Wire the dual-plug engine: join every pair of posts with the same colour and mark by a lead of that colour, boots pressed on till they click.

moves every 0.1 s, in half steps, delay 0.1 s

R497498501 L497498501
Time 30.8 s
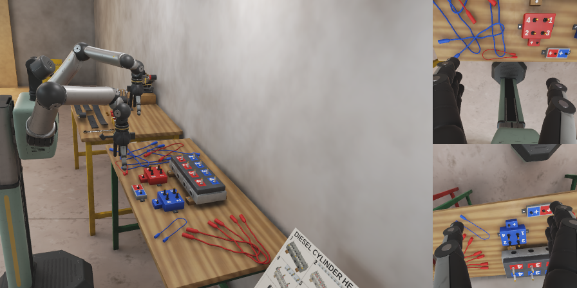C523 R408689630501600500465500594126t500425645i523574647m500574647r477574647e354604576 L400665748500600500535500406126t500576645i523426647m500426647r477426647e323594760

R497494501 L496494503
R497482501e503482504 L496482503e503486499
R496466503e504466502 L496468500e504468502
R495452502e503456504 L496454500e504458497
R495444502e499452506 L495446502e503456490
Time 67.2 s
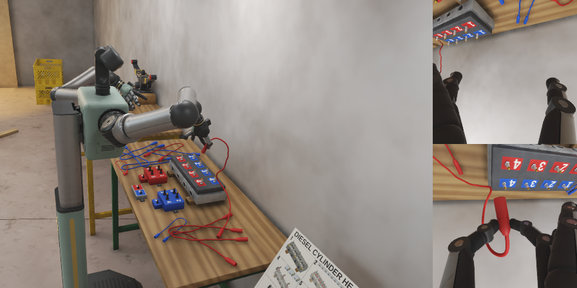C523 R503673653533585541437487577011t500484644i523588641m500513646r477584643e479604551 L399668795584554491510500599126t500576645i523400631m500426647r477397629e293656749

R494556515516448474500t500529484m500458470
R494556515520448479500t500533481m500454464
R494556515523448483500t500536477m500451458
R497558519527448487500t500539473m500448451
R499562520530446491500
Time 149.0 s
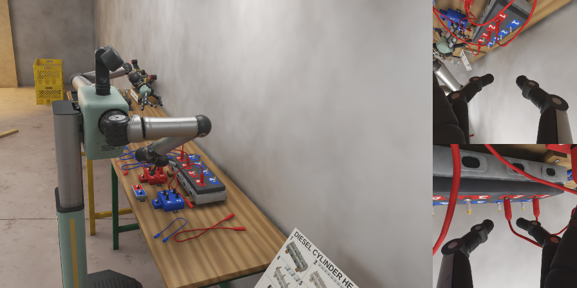C523 R463718692561544566427498569034t500473645i523601631m500525646r477607625e493639623 L425667780568554451558500581034t500527645i523397629m500475647r477397629e313639771

Ri500502498r500503497
Rr500504496
hold
Rr500500499
Rr500499501
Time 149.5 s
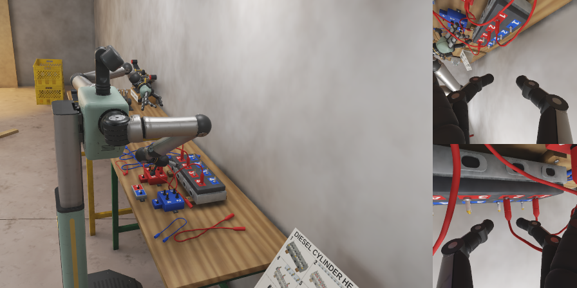C523 R463718692561544566427498568034t500473645i523601631m500525646r477608624e493639624 L425667780568554451558500581034t500527645i523397629m500475647r477397629e313639771

hold
Rr500501499
Rr500500501
R499498497r500499501
R500480496501502498500r500499501
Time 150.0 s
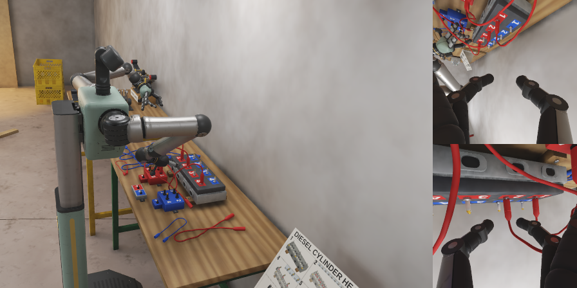C523 R463718692561544566427498568034t500473645i523601631m500525646r477605626e493639624 L425667780568554451558500581034t500527645i523397629m500475647r477397629e313639771

R502456492503502495500r500499502e516512454
R512448504504492497500e519492440
R522456523502480501500r500499501e511448449
R518470526498478504500
R504484518494480508500
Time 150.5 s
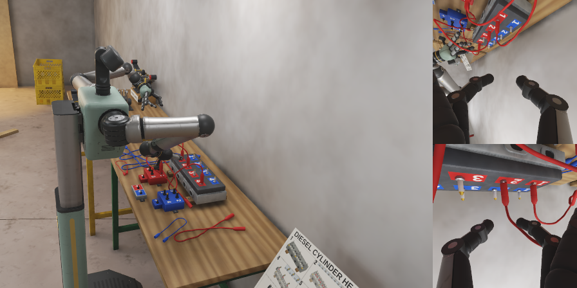C523 R467708695556542572422498562034t500473645i523601631m500525646r477602630e496635613 L425667780568554451558500581034t500527645i523397629m500475647r477397629e313639771

R496490512493482510500r500502498e518584385
R494492506493482510500r500504496e501624387
R502490501491484509500e490612422
R507490499489484508500r500505495e489558458
R499486497480478512500r500506494e503480495
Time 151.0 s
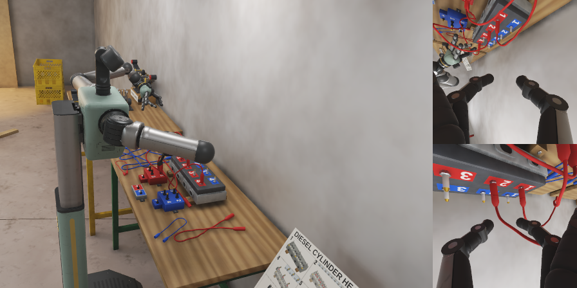C523 R467706697540553575413496549034t500473645i523601631m500525646r477600631e497654589 L426667779568554451558500581034t500527645i523397629m500475647r477397629e313639771

R492480494470468518500t500499500m500501500r500507493e510432503
R486470479460466520500t500496500m500504500r500507492e510410507
R480464465455466521500t500492500m500508500r500507492e505402512
R471454462451468515500m500507500r500507492e498398533
R463452460446472508500r500508491
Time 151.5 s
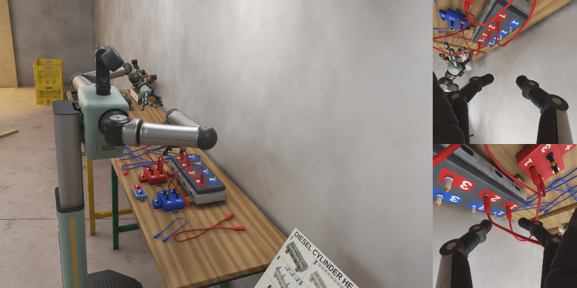C523 R464700693509579560403492525043t500469645i523601631m500530647r477600631e499639589 L426667780568554451558500581034t500527645i523397629m500475647r477397629e313639771

R460460469444474502500r500509490e476386587
R458474480442476498500r500509489e457370602
R457488486443474497500r500510489e439376610
R458500489446472499500r500511487e423390611
R460514486462480500500r500513485e440434583
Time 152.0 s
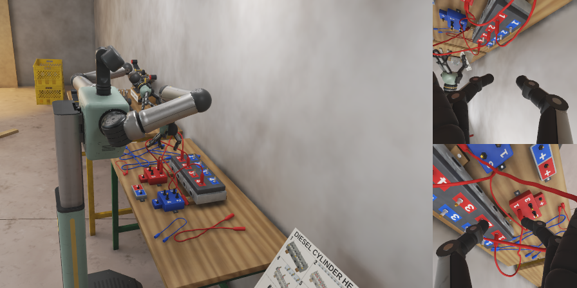C523 R454693686501599513400500505050t500466645i523601631m500533647r477598633e490607612 L425667780568554451558500581034t500527645i523397629m500475647r477397629e313639771

R465526481482490500500r500514483
R474524484r500515482
R487510491501496503500r500515481
Rr500514482
Rr500512484
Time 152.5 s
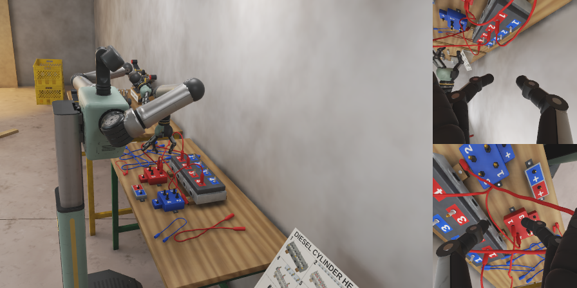C523 R449697684501600500400501499050t500466645i523601631m500533647r477604628e482600624 L426667780568554451558500581034t500527645i523397629m500475647r477397629e313639771

Rr500511485
R499500502501496494500r500511485
R512500507502496483500r500511485
R521500511503496477500r500510485e468472530
R525500513502496474500r500508488e455460533
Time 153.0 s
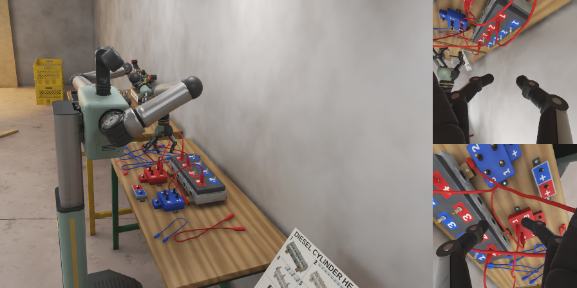C523 R451698685510600499400510499050t500466645i523601631m500533647r477608624e480598627 L425667780568554451558500581034t500527645i523397629m500475647r477397629e313639771

R526500514502498474500r500506490e454466535
R527500512502498474500r500505492e462480534
R526488507502498474500r500499501e454472530
R521472502501500473500r500494507e439456524
R516462500501500473500r500493508e438454519
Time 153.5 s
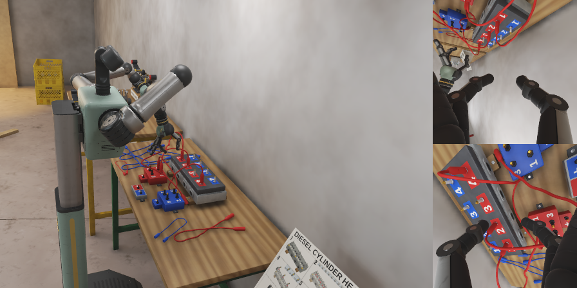C523 R458696689534594501406534498050t500466645i523601631m500533647r477611621e468589635 L425667780568554451558500581034t500527645i523397629m500475647r477397629e313639771

R513460498501500473500r500495506e446466516
R508472498500500482500r500496504e466482513
hold
hold
hold
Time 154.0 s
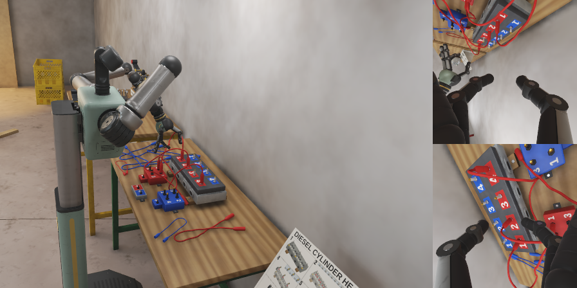C523 R461689689548588501412548498050t500466645i523601630m500533647r477603628e457581638 L425667780568554451558500581034t500527645i523397629m500475647r477397629e313639771

R499498497
hold
hold
hold
hold
